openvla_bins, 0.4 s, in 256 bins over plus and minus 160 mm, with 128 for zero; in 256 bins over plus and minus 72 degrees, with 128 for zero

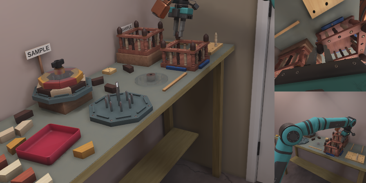R 193 -272 1421, -9 96 26, 67 25 -70, 23. Camera 1324, -9 -91 -41

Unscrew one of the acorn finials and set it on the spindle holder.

126 125 127 123 76 105 0
